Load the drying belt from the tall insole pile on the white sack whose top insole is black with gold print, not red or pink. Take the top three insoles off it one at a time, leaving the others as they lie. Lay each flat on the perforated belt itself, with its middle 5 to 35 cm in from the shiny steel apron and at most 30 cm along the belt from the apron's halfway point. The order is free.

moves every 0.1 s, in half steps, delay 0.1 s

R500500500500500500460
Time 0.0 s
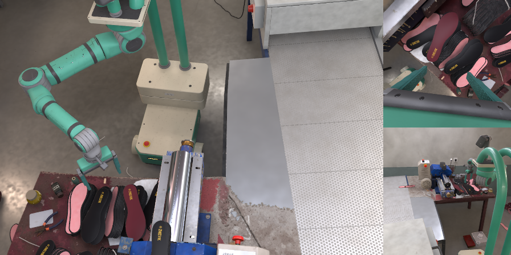C559 R370902428498599488416492447128e308836509

R498504497497504500460
R494510495493510498460
R488518491489518496481
R485526486485524496500
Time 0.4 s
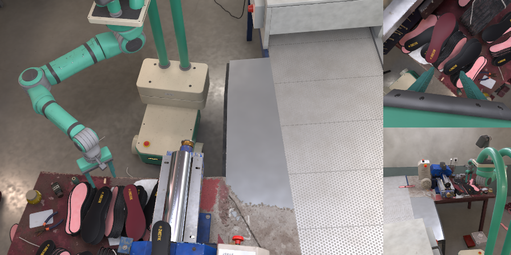C559 R369904427498599484412491453073e306839511

R481530481481530494500
R480532480478532494500
R479532481478532494500
R479532481481532494500
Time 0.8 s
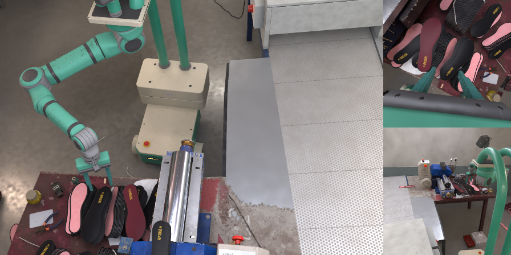C559 R364911423497595470403489476073e303846517

R477532479481532494500
R479532481478532494500
R477532482478532494500
R477532482479532495500
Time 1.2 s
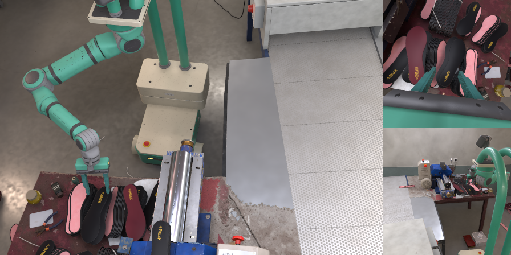C559 R359918419492590457400493502073e301856523

R478530484479530495500
R478528484479530495500
R479524485484526495500
R487520490488520497500
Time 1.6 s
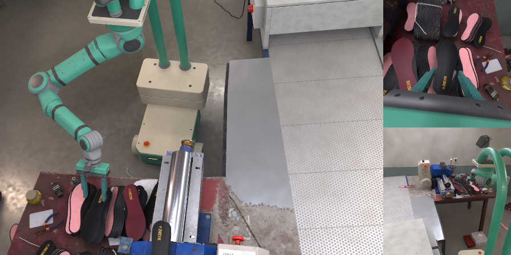C559 R355924416485584448403498524073e302868527

R491512494492512499500
hold
R500500500
hold
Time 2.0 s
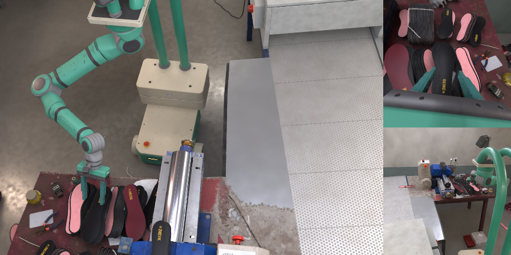C559 R354926415483582445404500529073e303871527

hold
R496500501
R496498501
R496498501
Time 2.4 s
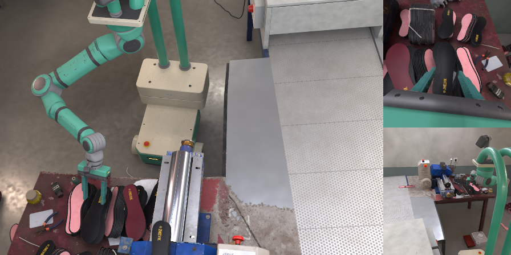C559 R353926415483582445405500530073e303871528

R500500500
R504500499
R505500496
hold
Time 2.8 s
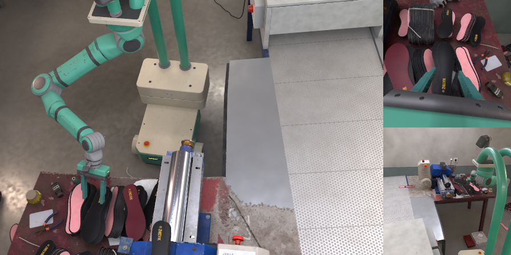C559 R354926415483582445404500530073e303871528

hold
R498506494
R496514485
R495528474
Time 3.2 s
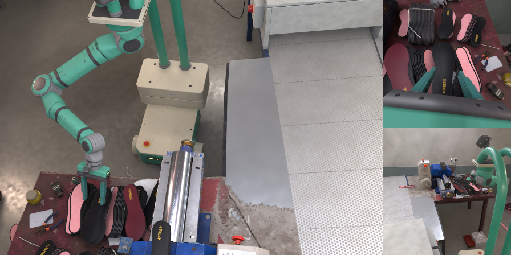C559 R353927413483582445404500530073e304871527

R494538465
R493542470
R497538482
R498530491
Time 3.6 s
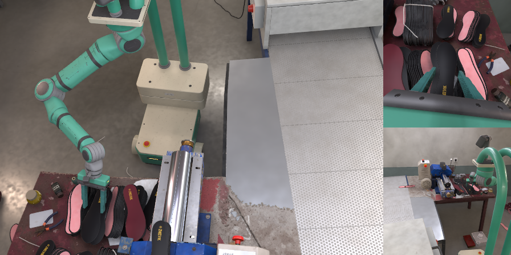C559 R352936407483582446404500530073e307875524

R499522496
R500512500
R501506502
hold
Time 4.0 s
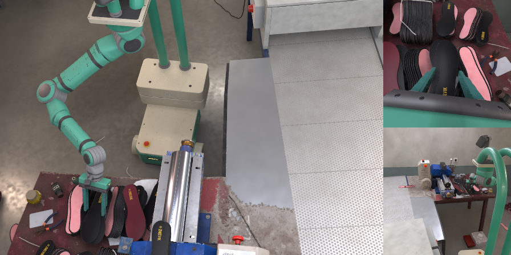C559 R352939407483582445404500530073e307877524

hold
R500498500500500500463
hold
hold
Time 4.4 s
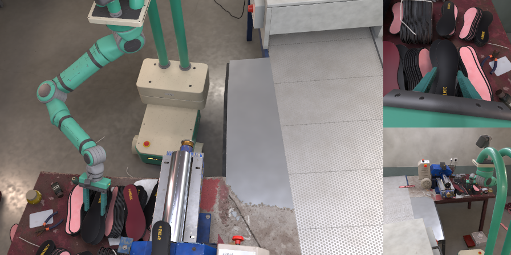C559 R352939407483582445404500530057e307877524

R500500500
hold
hold
hold
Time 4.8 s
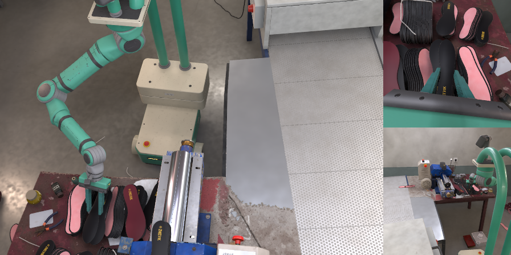C559 R352939407483582445404500530044e307877524

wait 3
R500498500
R500492500
R500480500
R502466499
R502454499
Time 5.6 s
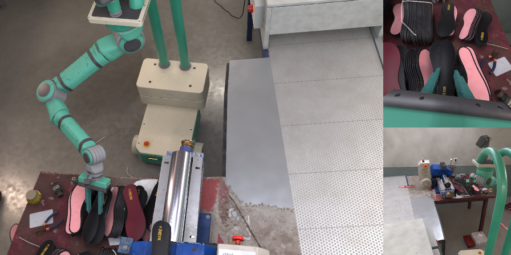C559 R352936407483582445404500530044e307875524

R507444500
R512442499
R510452497
R506468498
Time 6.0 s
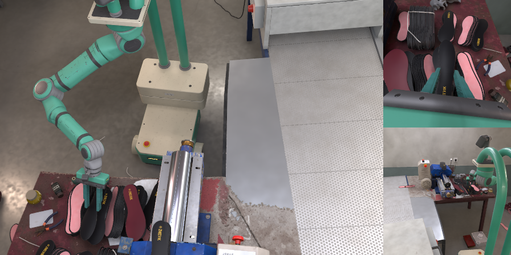C559 R354924407483582445404500530044e306869521

R504484499
hold
hold
R503498500
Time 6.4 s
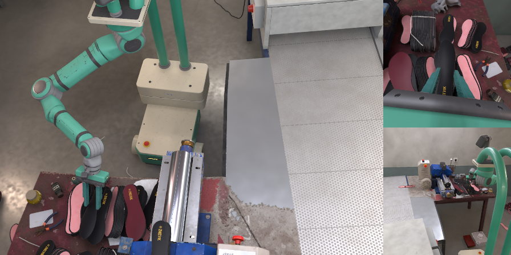C559 R354921407483582445404500530044e306868520

R516488505500496500500
R536474511500492500500
R558458517502488499500
R577444523502486499500e504462472
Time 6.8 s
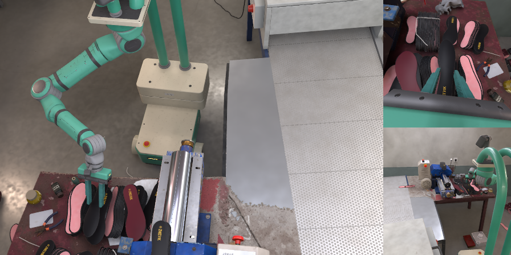C559 R362916409486582445403500524044e306866519

R587438527503484500500e508456464
R590436528503482500500
R590436528504482499500
R590434528503482498500
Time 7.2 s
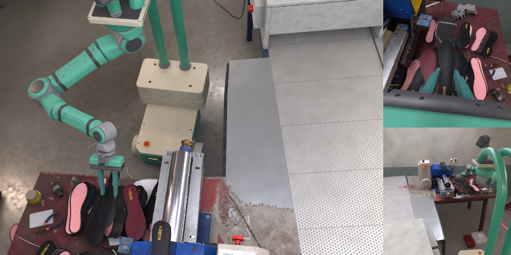C559 R381902415493583445401500512044e308857510

R590434528502482499500
R591436529503482500500
R593438528503482500500
R594442530502482499500
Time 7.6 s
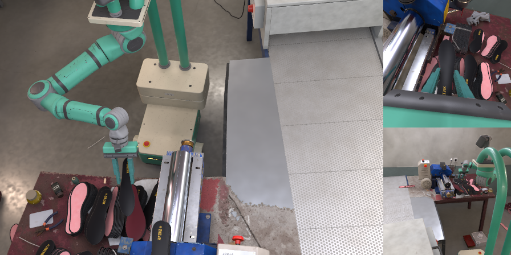C559 R401888421500584446400499498044e315847499

R597448530502482499500
R601454532503480500500
R604462533503478500500
R607468533502478499500
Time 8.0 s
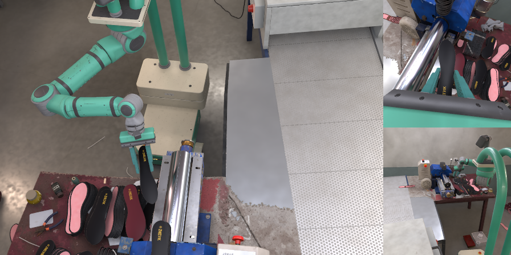C559 R423878428508585448401499484044e326839488

R609478533500478497500
R611484535499476498500
R611490535500476500500
R611496535500476500500
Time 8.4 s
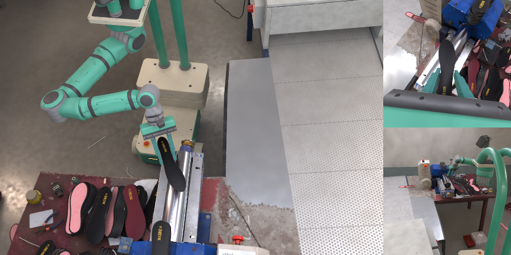C559 R447874436517585450406500467044e341835476

R611500535502476499500
R609500536502476499500
R611504535499478498500
R612506537499478498500
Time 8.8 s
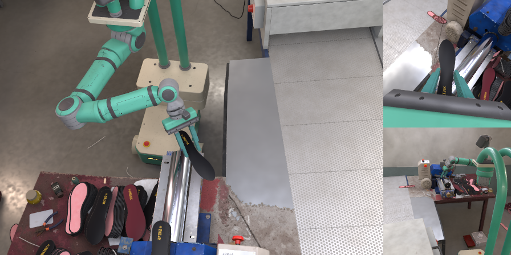C559 R471874443526585454413500451044e359833467

R610510538500478500500
R607516537500478500500
R608522535500478497500
R606526536500480497500
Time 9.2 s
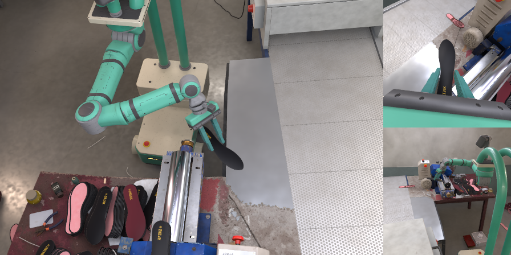C559 R495878451533585459422500438044e378834461

R605530537499478498500
R606534536499476498500
R602540534500476497500
R601544535499478496500
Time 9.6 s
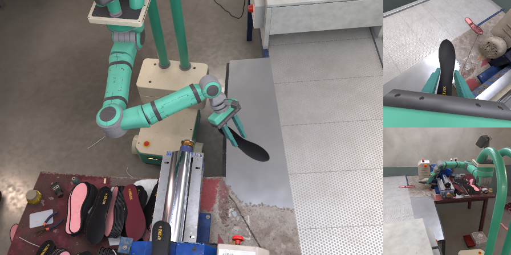C559 R518885459540585465433500425044e397838459

R598548535499478496500
R597550533499480498500
R594554533499480498500
R595554534498480497500
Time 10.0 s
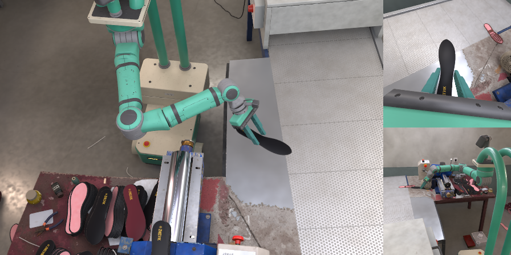C559 R539896466545584471446500416044e414845460

R594556533499480496500
R594556533500480497500
R594556533500480497500
R594554533498480497500
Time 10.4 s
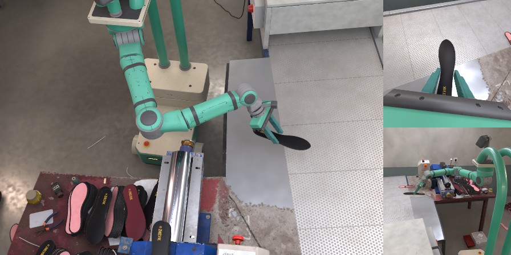C559 R560909474550584478459501409044e431852465

R594554533498480497500
R594554533500480497500
R594554533500480497500
R594556533499480496500
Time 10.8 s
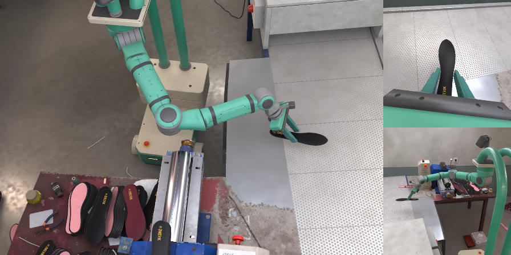C559 R581921481554583486474501403044e448858472

R594556533498480497500
R590558531499480498500
R582564526499482498500
R569572519499488496500
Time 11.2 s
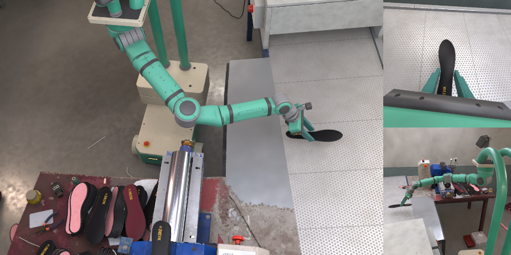C559 R600934488556583494489500401044e465864485

R548572511499494496500
R530568503
R516552498
R507532500500500500500
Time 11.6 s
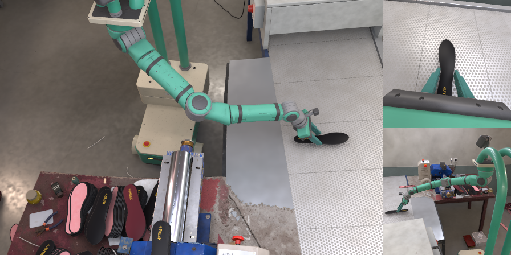C559 R608948490557582495492500400044e472871494

R500516497
R500508500
hold
hold
R500500500
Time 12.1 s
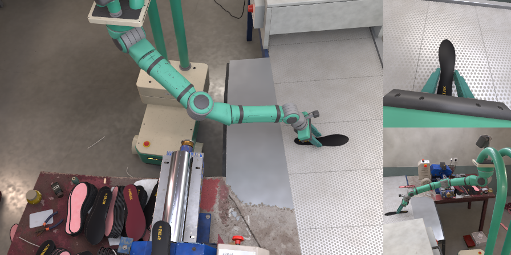C559 R608950490557582495492500400044e473872495

hold
hold
hold
R500500500500500500529
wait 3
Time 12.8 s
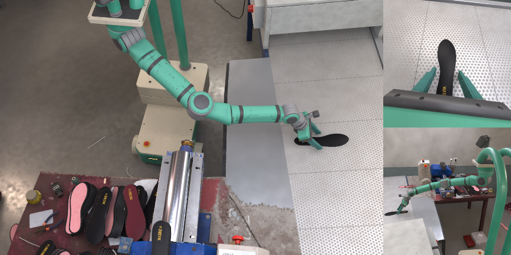C559 R608950490557582495492500400073e473872495

R500492500
R499476498
R495454496
R484428495
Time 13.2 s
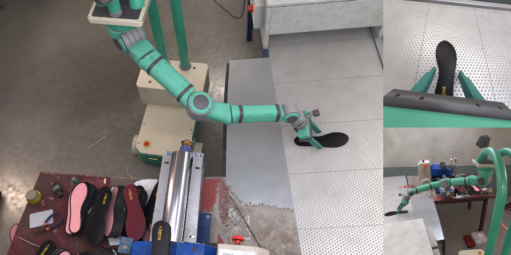C559 R608945490557582495491500400073e472870493

R464414489500504500500
R440422480501512502500
R423436473501518502500
R413446470501520502500
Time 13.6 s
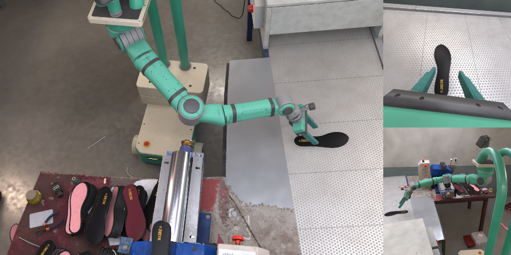C559 R596929486557582490484500401073e460862481

R406450470501520502500
R405448469501520502500
R403448467502520503500
R405450469502518503500
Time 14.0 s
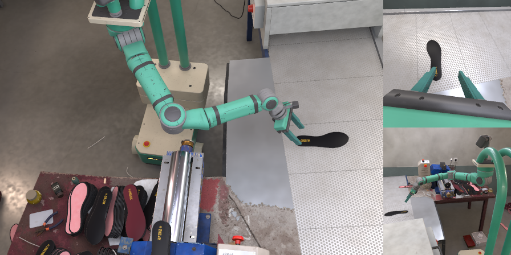C559 R576917479554582483469500405073e443857470

R405450469501518502500
R405448469501520502500
R405448469502520503500
R405448469501520504500
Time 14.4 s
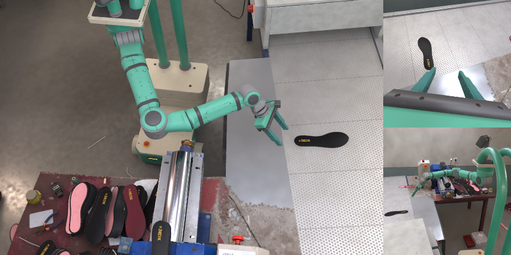C559 R556906473551582476456501410073e426851463

R403450467500518503500
R405448469501518502500
R402448468502520503500
R402450468502520503500
